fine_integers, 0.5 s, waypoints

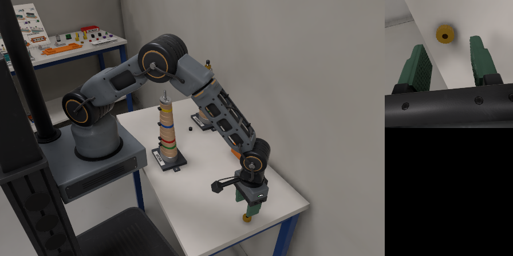R 322 -438 68, 0 0 -100, 26 97 0, 49. Base. Camera -155 -781 723, 51 65 -56, 79 -62 0
32223,-43809,6817,-4123,-31140,-72,4946,0,0,0

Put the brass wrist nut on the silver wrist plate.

32381,-44491,1535,-3387,-31233,-62,5001,-3,0,-1
